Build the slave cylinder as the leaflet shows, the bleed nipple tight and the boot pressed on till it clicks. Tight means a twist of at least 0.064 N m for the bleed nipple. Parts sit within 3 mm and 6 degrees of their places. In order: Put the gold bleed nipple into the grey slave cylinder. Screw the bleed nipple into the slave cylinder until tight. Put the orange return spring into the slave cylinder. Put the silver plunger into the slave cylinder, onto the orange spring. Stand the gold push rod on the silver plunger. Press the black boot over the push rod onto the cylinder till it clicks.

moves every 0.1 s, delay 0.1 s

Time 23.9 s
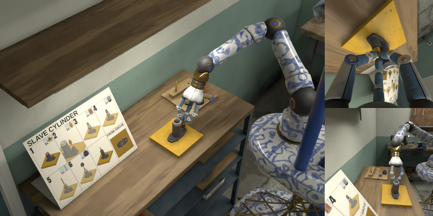C541 R525819594468587463487458410008t500488646i511506646m490506647e617737647

R501500500519450521500
R500500500519449521500
R500501500520449521500
R500501499520449521500
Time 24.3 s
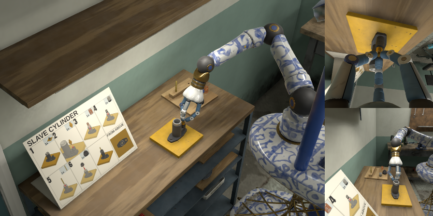C541 R525819594468587463561489421008t500488646i511506647m489506647e618747652

R500500499520450521500e500525508
R500500500519450521500
R500500500518453520500
R500500500512469513500
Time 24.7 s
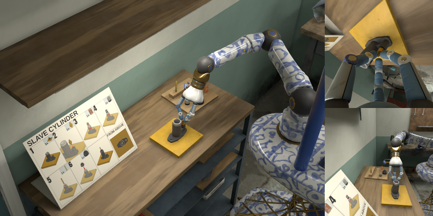C541 R525819594468588464595527483008t500488646i511506647m489506647e617757655

hold
hold
hold
R501500500507480509500
